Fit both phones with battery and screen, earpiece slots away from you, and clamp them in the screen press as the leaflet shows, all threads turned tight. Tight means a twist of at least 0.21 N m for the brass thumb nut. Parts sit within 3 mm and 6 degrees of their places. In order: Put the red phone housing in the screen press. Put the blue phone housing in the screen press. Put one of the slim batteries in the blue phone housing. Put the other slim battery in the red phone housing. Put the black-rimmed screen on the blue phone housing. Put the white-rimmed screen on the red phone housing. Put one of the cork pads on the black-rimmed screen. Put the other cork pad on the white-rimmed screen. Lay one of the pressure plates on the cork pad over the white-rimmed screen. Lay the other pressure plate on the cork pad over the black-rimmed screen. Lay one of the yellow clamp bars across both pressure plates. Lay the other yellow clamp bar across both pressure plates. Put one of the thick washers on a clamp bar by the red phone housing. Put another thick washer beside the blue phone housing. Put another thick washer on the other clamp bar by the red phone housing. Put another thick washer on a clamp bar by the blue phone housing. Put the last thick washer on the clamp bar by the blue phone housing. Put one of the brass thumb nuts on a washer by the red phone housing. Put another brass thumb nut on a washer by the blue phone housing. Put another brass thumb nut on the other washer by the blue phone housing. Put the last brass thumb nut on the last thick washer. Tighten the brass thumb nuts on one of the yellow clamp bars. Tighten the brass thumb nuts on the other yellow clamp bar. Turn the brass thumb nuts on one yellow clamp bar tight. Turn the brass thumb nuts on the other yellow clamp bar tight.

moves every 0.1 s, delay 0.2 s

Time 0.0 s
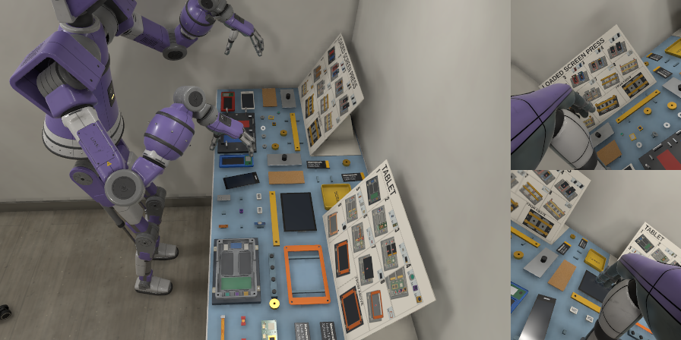C547 R479726477500600500600500497096t515488623i521606624m504606625r487607622e414708422 L487707581500600500400500503096t515512623i521394624m504394625r487393622e420714606

hold
L507504495e502497502
L518510487e506494502
L529517476e512496492
L536523466
L530529457
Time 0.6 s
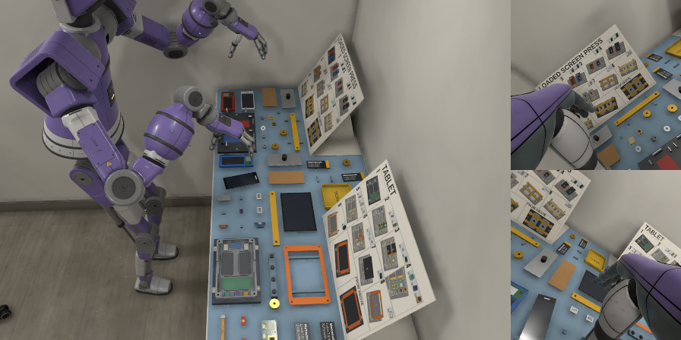C547 R479726477500600500600500497096t515488623i521606624m504606625r487607622e414708422 L493711576499600500400499503096t515512623i521394624m504394625r487393622e423713605

L515533451
L497531454
L484526460
L481519470
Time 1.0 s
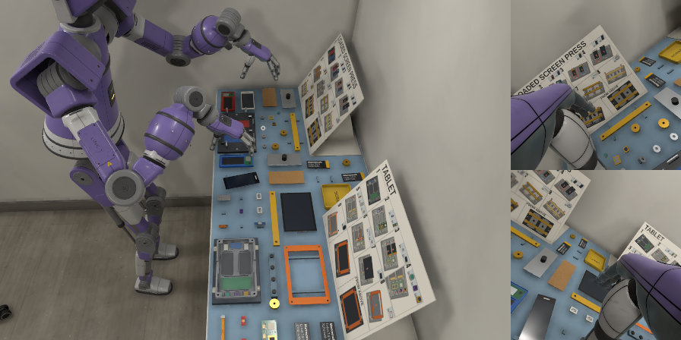C547 R479726477500600500600500497096t515488623i521606624m504606625r487607622e414708422 L500723558499600500400499503096t515512623i521394624m504394625r487393622e426717594

L484514479
L490509488
hold
hold
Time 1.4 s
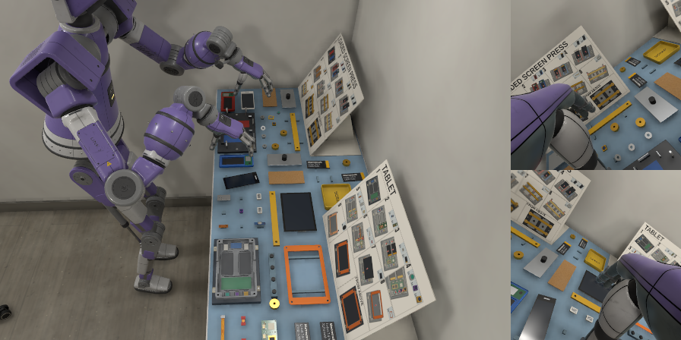C547 R479726477500600500600500497096t515488623i521606624m504606625r487607622e414708422 L494730548500600500400500503096t515512623i521394624m504394625r487393622e421722590

hold
B500500501
B501498507
B503494517
B505489529
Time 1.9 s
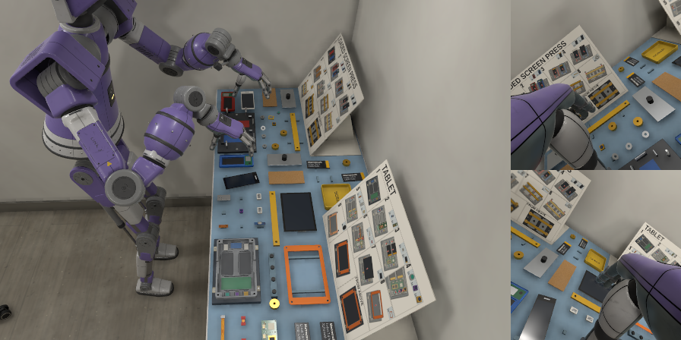C547 R479726478500600500600500497096t515488623i521606624m504606625r487607622e415708422 L494730549500600500400500502096t515512623i521394624m504394625r487393622e421722590

B507484541
B509480551
B511477561
B513475568
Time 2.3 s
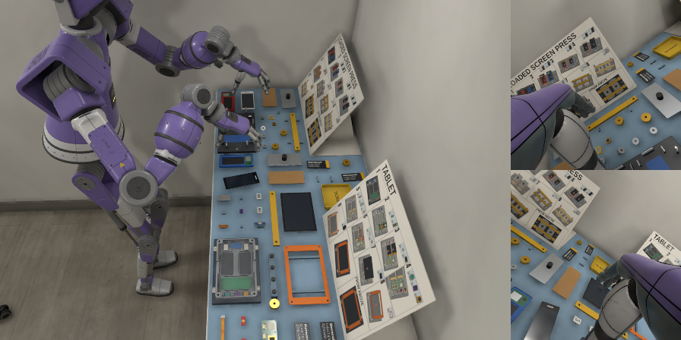C547 R486726484500600500600500508096t515488623i521606624m504606625r487607622e428708421 L492730556500600500400500492096t515512623i521394624m504394625r487393622e416722589

B514472576
B515470580
B516469582
B516470583
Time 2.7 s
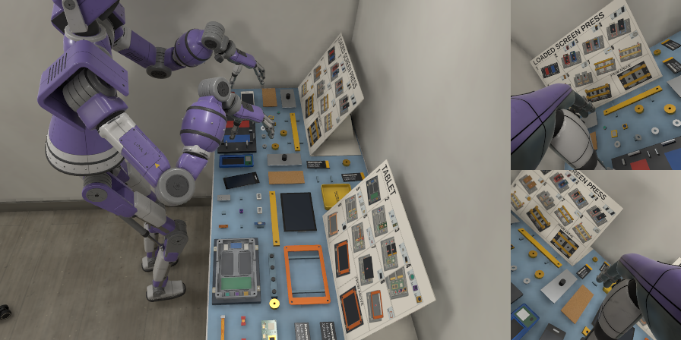C547 R496726497500600500596500528096t515488623i521606624m504606625r487607622e452708424 L488730569500600500404500471096t515512623i521394624m504394625r487393622e406722585

B516470583
B515470582
B514472575
B513475568
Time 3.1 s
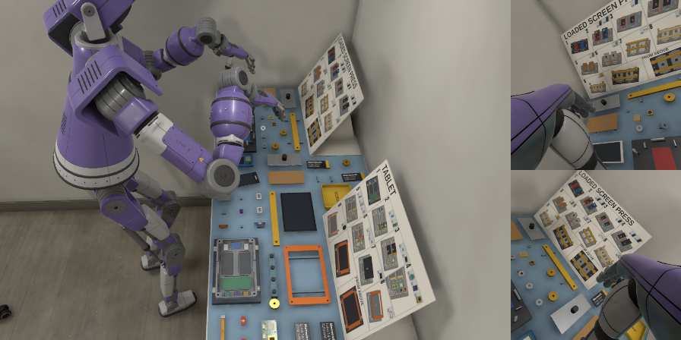C547 R505726514500600500586500550096t515488623i521606624m504606625r487607622e479708433 L480730582500600500414500449096t515512623i521394624m504394625r487393622e396722579

B512477563
B510480555
B507484543
B505488532
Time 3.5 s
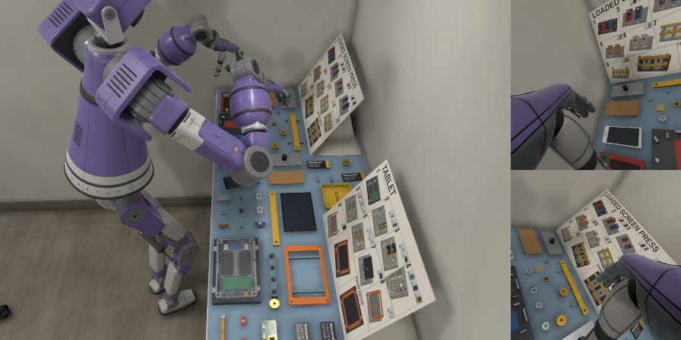C547 R509726529500600500576500565096t515488623i521606624m504606625r487607622e498708444 L472730591500600500424500435096t515512623i521394624m504394625r487393622e390722572

B504492521
hold
hold
hold
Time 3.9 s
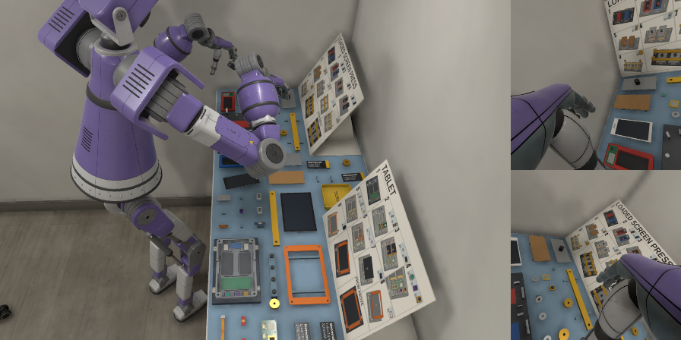C547 R509726534500600500571500570096t515488623i521606624m504606625r487607622e504708449 L468730593500600500429500430096t515512623i521394624m504394625r487393622e388722570

hold
hold
hold
hold
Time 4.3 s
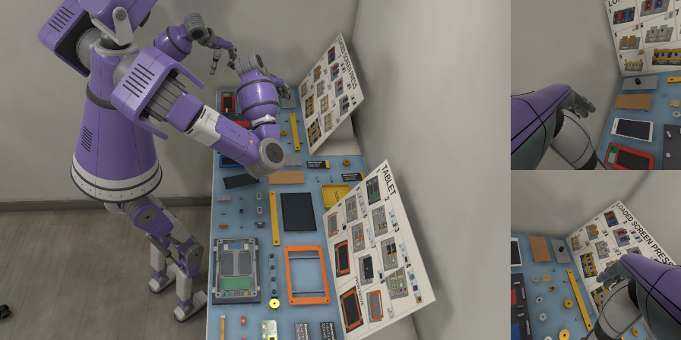C547 R509726534500600500572500570096t515488623i521606624m504606625r487607622e504708449 L468730593500600500429500430096t515512623i521394624m504394625r487393622e388722570

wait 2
Lr500502500
Li501500500m501500500r500520501
Li502500500r501552487
Li502500500m502500500r502562457
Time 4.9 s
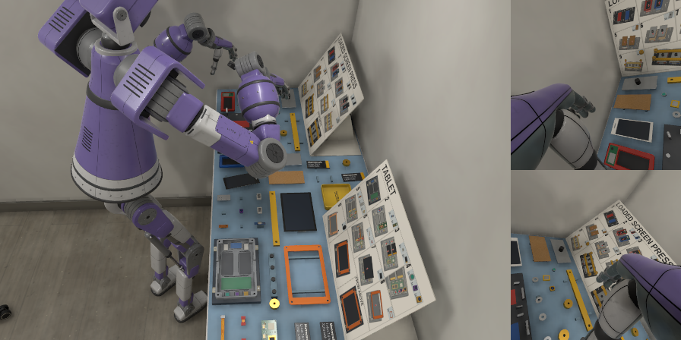C547 R509726534500600500572500570096t515488623i521606624m504606625r487607622e504708449 L468730593500600500429500430096t515512623i521394624m504394625r487399622e388722570

Lr502541447
hold
Lr501502487
Lr501500495
